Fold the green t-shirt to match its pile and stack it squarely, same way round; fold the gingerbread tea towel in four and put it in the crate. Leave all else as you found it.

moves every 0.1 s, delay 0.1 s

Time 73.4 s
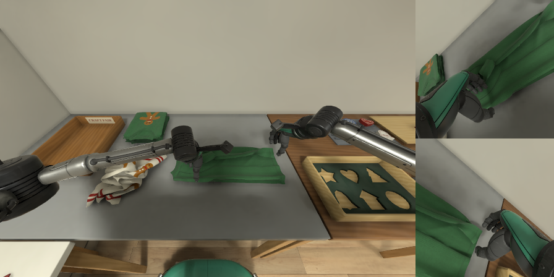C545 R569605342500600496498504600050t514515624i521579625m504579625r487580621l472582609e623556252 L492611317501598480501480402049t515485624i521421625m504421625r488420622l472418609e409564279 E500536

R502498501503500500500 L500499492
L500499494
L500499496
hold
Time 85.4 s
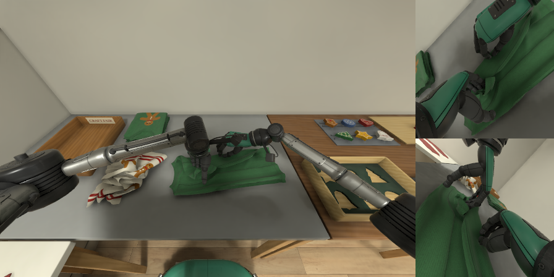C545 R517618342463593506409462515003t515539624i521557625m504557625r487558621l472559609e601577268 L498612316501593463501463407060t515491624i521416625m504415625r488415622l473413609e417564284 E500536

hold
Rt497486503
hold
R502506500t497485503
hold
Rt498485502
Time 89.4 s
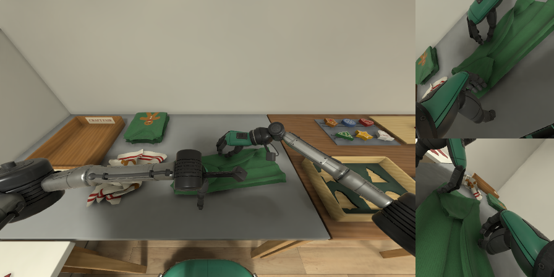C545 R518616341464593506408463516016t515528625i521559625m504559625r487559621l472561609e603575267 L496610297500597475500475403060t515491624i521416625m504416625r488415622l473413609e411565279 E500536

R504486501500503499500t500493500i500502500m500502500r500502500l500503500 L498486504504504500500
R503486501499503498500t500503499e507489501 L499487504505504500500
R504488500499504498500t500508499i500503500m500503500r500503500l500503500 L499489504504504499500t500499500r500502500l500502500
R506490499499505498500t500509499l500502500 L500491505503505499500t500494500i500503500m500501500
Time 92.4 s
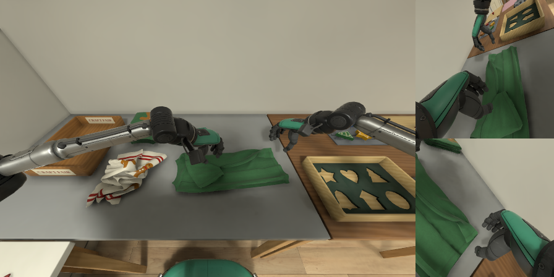C545 R571600343500600500457500590050t515514625i521579625m504580626r487580622l472582609e626550248 L504595322508600505419509442030t515476624i521431625m504431625r488430622l473428609e401554277 E500536

hold
L499499499
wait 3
R499500499500499500500t500503500i500499500m500499500r500498500l500498500 L502502501500501500500t500498500r500502500l500503500
R498500497500498500500t500508499i500496500m500498499r500496500l500496500 L504504503501501499500t500494499i500502500m500501500r500504500l500505500
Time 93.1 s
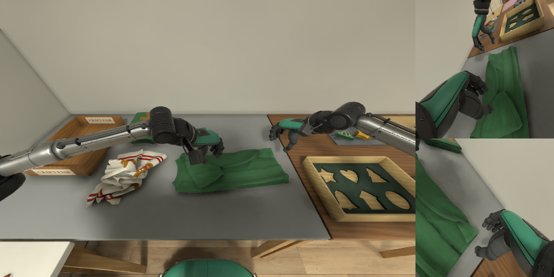C545 R571600343500600500456500590050t515515625i521579625m504580626r487580622l472582609e626550248 L504595322507600505419509442030t515476624i521431625m504431625r488430622l473428609e401554277 E500536

R495501495501496500500t500501500i500499500m500499500 L508506506502502498500t500498500i500501500m500502500r500502500l500502500
R493501493501494501500t500506500i500497500m500498500r500496500l500496500 L510508509502503497500t500496500i500504500m500505500r500504500l500504500
R490501491502493502500t500501500r500498500l501499500 L513510511503504495500
R489502489502491502500t500503500i500495500m500495500r500496500l501497500 L514512512503503495500t500496500i500504500m500505500r500505500l500505500
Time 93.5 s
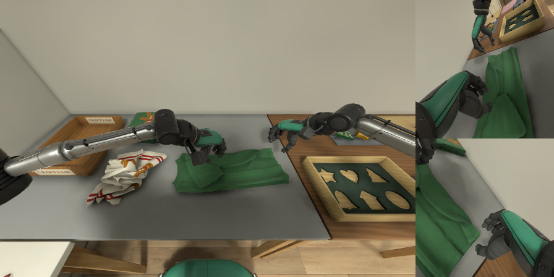C545 R569601340499600501451498587042t515520624i521576625m504578625r487575622l472577609e626550247 L507598325511599507418513445022t515471624i521434625m504434625r488434622l473433609e403557278 E500536

R487502488502489503500m500495500 L514513513503503495500t500497500i500504500m500504500
R485503486502488503500t500502500i500499500m500499500r500496500l500496500 L514513513503504495500t500496500i500504500m500505500r500504500l500504500
R484503485502487503500t501510498i500496499m500499499 L514513511503504495500i500504500
R483503484503487503500t500504500i500495500m500495500r500497500l500497500 L512512510503503495500i500501500m500501500r500504500l500504500
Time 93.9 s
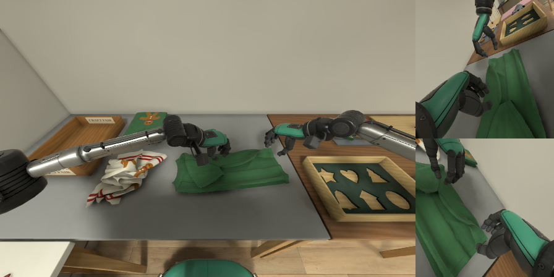C545 R563602335494600504438493578036t515523624i521573625m504574625r487571622l473574609e627549244 L514604330518598510416521450013t515467624i521438625m504440625r488439622l472438609e408561279 E500536

R482503484503486504500i500496500m500495500l500497500 L509510507502502496500t500492498i500504499m500502499
R482504483503485504500t499500501i500497500m500496500r500497500l500496500 L506508505t500497500i500504500m500502500
R482505483503485504500t499500500i499500500m500501500 L504505502501501499500t500496499i500502500m500501500
R482505483503486503500t500506499i500497500m500499500r500496500l500496500 L502504501t499502501i500499501m500501501
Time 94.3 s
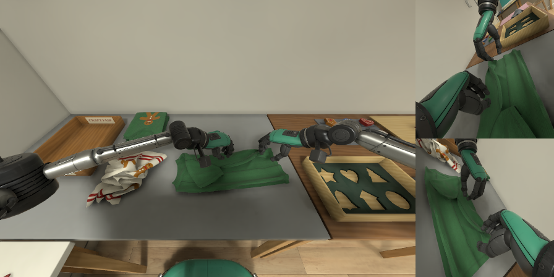C545 R555603328488599507423487563026t515527624i521567625m504569625r487568622l473570609e628548243 L517608333522597512415525453005t515462624i521443625m504442625r488442622l472441609e410563280 E500536

R482505484502486503500t500502500i500497500m500496500 L501503500t500498500i500501500m500501500
R482505484502486504500t500503500i500496500r500496500l500497500e499501502 Lt501491497i500505498m500503499
R483505485502486504500i500497500m500495500 L500502500t500501500i500501500m500501500
R484505486503487503500i500499500m499500500r500497500l500497500 L500502500
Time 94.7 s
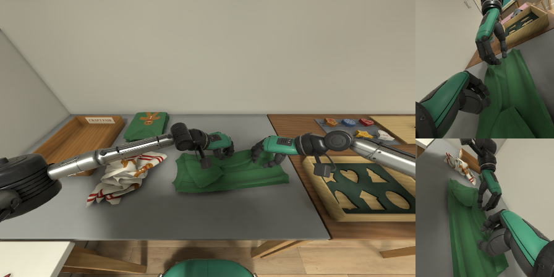C545 R548606321482598507413481545020t515530624i521564625m504565625r487564622l472566609e628549243 L518609333523597512415526454000t516457622i521445624m504444625r488443622l472441609e411564280 E500536

R485506486502489502500t501508498i500496499m500499499
R487506488502490502500t500503500i500496500m500496500r500497500l500496500 L501502500
R489505491501492502500t500502501 L501502500
R491506493501493502500t499500502i500497501m500496501r500496500l500496500 L500503500
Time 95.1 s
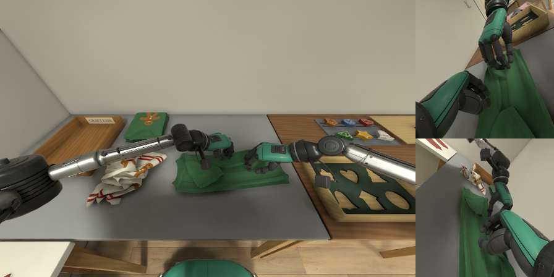C545 R542608316477597507408476530012t515535623i521560625m504562625r487561622l472562609e627552244 L518610333523597512415526454005t515463624i521443625m504444625r488443622l472441609e411564280 E500536

R492506494501495502500t500503500i500497500m500496500 L500502500
R495506496501497501500t500505498i500497499m500498499 L500503500
R497507498t500502500i500499500m500498500 L500504500
R498509499t500504499i500498500m500499500 L500507499
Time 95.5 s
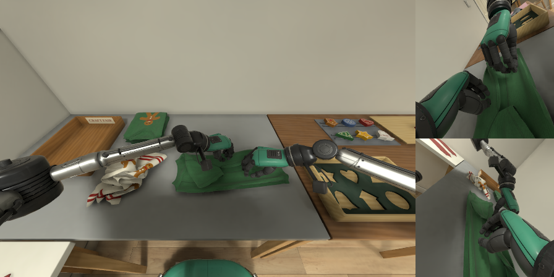C545 R539611314475597507406474524004t515538624i521556625m504558625r487557622l472559609e626554244 L518612334523597512415526454005t515463624i521443625m504444625r488443622l472441609e411565280 E500536

R498510500t501510497i500495498m500498499 L500508499
R499511501t500499500i500501500m500499500 L500509500
R500511501i500502501 L500510500e501501500
R500511500 L500510500
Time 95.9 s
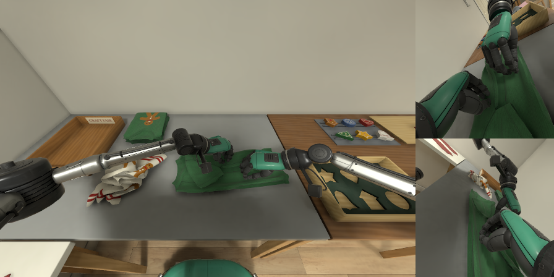C545 R538615314475597507406474524000t515541623i521556625m504557625r487557622l472559609e625556245 L518615333523597512415526454005t515463624i521443625m504444625r488443622l472441609e412566279 E500536

R499508499 L500507500
R499506499 L500505500
Rt500498501 Lt500501501
L500503500
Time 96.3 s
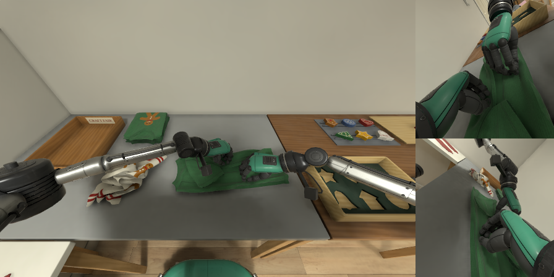C545 R538618314475597507406474524002t515539623i521557626m504557625r487557622l472559609e625557245 L518618334523597513415526454004t515462624i521443625m504444625r488443622l472441609e412567280 E500536

Rt500496502
Lt500503501
Rt501495502
Rt501494501 L500503501
Rt501493501 L500503502t500504501
L500503504
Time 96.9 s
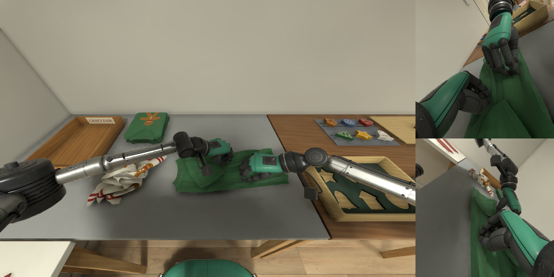C545 R538618314475597507406474524002t515539624i521557626m504557625r487557622l472559609e625557245 L518617334523597513415526454003t515462624i521443625m504444625r488443622l472441609e412567280 E500536

Rt501493502 L499503506t500504501
Rt501493502 L499503507t499504501
Rt501492502 L499503508
L499503509t498505501
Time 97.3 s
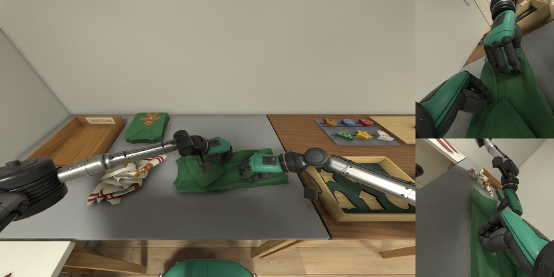C545 R538618314475597507406474524003t515539624i521557626m504557625r487557622l472559609e625557245 L518617336523597512415526454004t517462624i521443625m504444625r488443622l472441609e413566281 E500536

L498503509t497505501
Rt501491503 L498503509
L499503509
L499503508
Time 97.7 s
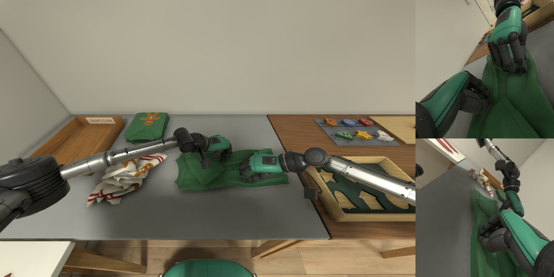C545 R538618314475597507406474524003t515538624i521557626m504557625r487557622l472559609e625557246 L518617340523597512415526454004t517463624i521443625m504444625r488443622l472441609e414566282 E500536

R501504500t501490502 L499503507t496505501
L498503506
L498503505
Lt495505501
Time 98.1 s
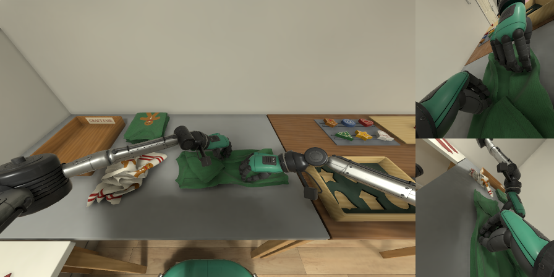C545 R538618314475597507406474524003t515538624i521557626m504557625r487557622l472559609e625557246 L518617341523597512415526454004t516463624i521443625m504444625r488443622l472441609e415565282 E500536

Rt501489502
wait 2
L499503500
Rt501489503 L499503499
L499503497
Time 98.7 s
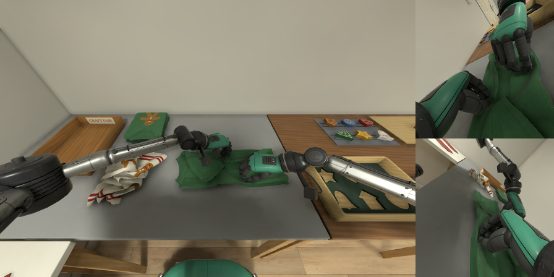C545 R538618314475596507407474524004t515538624i521557626m504557625r487557622l472559609e625557245 L518617341523597513415526454005t514463624i521443625m504444625r488443622l472441609e415565282 E500536

L499503496
Rt501488502 L499503494
L500503493t499506502
L500503492t500506502
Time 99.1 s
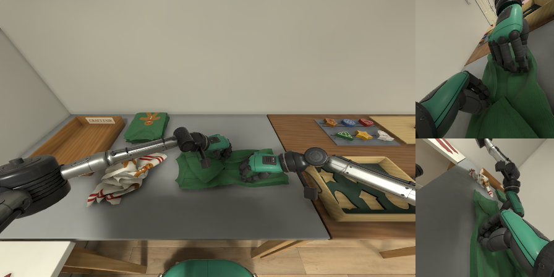C545 R538617314475596507406474524004t515537624i521557626m504557625r487557622l472559609e625557245 L518617339523596513415526454004t511463624i521443625m504444625r488443622l472441609e414566281 E500536

L500503492t502506502
L500503492
L500503493t503506501
L500504495t504506501
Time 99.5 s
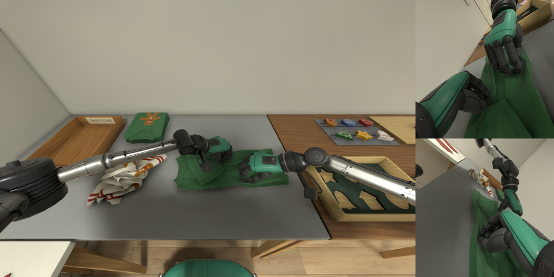C545 R538617314475596507406474524005t515537624i521557626m504557625r487557622l472559609e625557245 L518617336523596513415526454005t512463625i521443625m504444625r488443622l472441609e413566280 E500536

L500504496
Lt504505501
Lt504505501
Lt504505501
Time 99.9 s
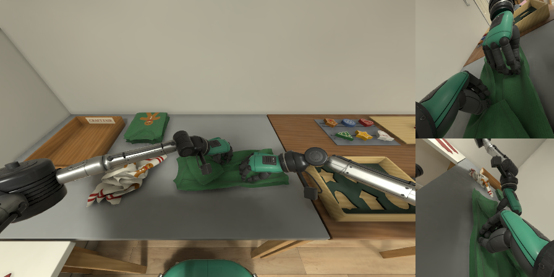C545 R538617314475597507406474524005t515537624i521557626m504557625r487557622l472559609e625557245 L518617335523596513415526454005t515464624i521443625m504444625r488443622l472441609e412567280 E500536

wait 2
R502502500t501488502i500501500m500501500r500501500l500502500 L500501499t503506502i500499500m500498500r500499500l500498500
R502499500499499499500t501486502i500503500m500503500r500503500l500503500 L500498499499500501500t503508502i500498500m500497500r500498500l500497500
R501494499 L500494500499501501500
R501490499499498498500t500489501i500503500m500503500r500503500l500502500 L500489500499502501500t500507500i500498500m500498500r500497500l500498500e500490505
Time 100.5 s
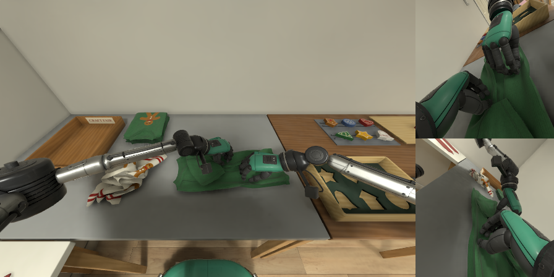C545 R538616314476597506406475523016t516528626i521559626m504559625r487560622l472562609e625557245 L518616334522597512415525454012t518469626i521441625m504441625r488441622l472438609e412566280 E500536

R501486500499498498500 L500486500499503502500i500498500m500498500
R500484500499498498500t499502499i500502500m500502500r500502500l500502500 L500484500499503502500t498499499i500498500m500498500r500498500l500498500
R500485500499498498500t499508499 L500486500499503502500t498497499i500498500m500498500r500498500l500498500
R502487501500497498500t499507499i500503500m500503500r500503500l500503500 L500487500499504502500t498498499i500497500m500497500r500497500l500497500
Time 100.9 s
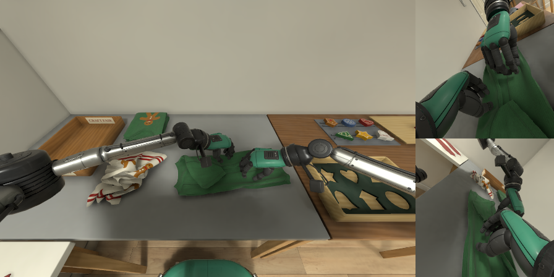C545 R538610314479598504405478521021t515526625i521561626m504561625r487562622l472564609e625555246 L518610334520598510412522458017t516471625i521439625m504439625r488438622l472436609e412562282 E500536

R505491503500497497500 L501489499499504502500
R508493507500497497500t500500499i500503500m500503500r500503500l500503500 L501491497499504502500t499502500i500497500m500497500r500497500l500497500
R513493514499496498500t500499499i500503500m500503500r500503500l500503500 L501492494499505502500t500502500i500497500l500497500
R518493519499495498500i500502500m500502500r500502500 L501492493499506502500t500503500i500497500m500497500r500497500l500497500
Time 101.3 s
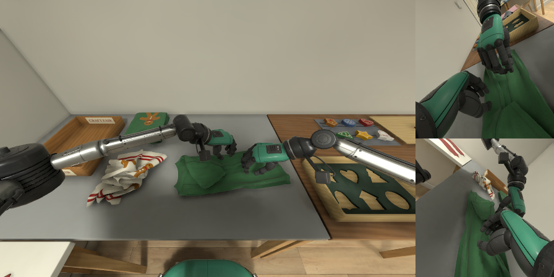C545 R542607317482598503403482516021t515529624i521565626m504565625r487565622l472567610e625555248 L518606333518598507409519463020t515471624i521435625m504435625r488435622l472433609e413559284 E500536

R522493523499494497500t500497500i500503500m500503500r500503500l500503500 L501493491499506503500t500503500i500497500m500497500r500497500l500497500
R523494525500494496500t500497500 L501494491499506503500
R523494526500495496500t500496500i500504500m500504500r500504500l500504500 L501495491499506502500t500503500i500497500m500497500r500497500l500497500
R522495526500495497500i500502500m500502500r500502500 L502497491499505502500
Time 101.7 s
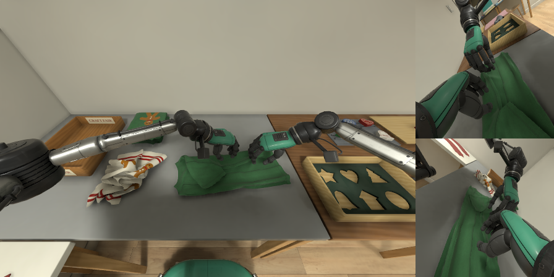C545 R551604327486599501401486508028t515526624i521568626m504568625r487569622l472571610e621557255 L518604330514599505406515471027t515474624i521432625m504432625r488431622l472430609e413557284 E500536

R519497523500495497500t500496500i500504500m500504500r500504500l500504500 L505499492499505502500t500503500i500497500m500497500r500497500l500497500
R515499519500496497500m500502500r500502500 L508500492499505502500t500503500
R510500515500496497500t500497500i500503500m500503500r500503500l500503500e492499514 L513500493500504502500t500503500i500497500m500497500r500497500l500497500e511496507
R507500513500497498500t500497500i500502500m500502500r500502500 L518499492500504503500t500503500
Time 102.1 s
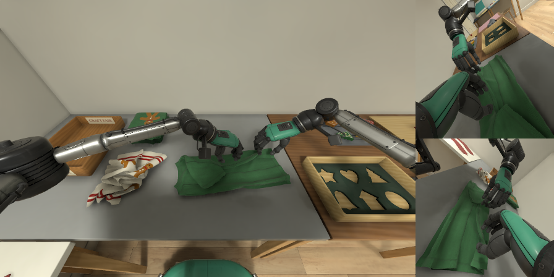C545 R558604336490599500401490501035t515522624i521572626m504572625r487572622l472575610e617559261 L522604326512599503403512477033t515477624i521429625m504429625r488428622l472426609e416557286 E500536

R506499512500497498500t500497500i500503500m500503500r500503500l501503500 L522499492500504503500t500503500i500497500m500497500r500497500l500497500
R506500511500497498500 L525500491499504502500
R505499511500497498500t500497500i500502500m500503500r500502500l500502500 L528500492499504502500t500503500i500498500m500497500r500498500l500497500
R504499510500497498500i500502500r500502500l500502500 L530500493500503502500i500498500r500498500
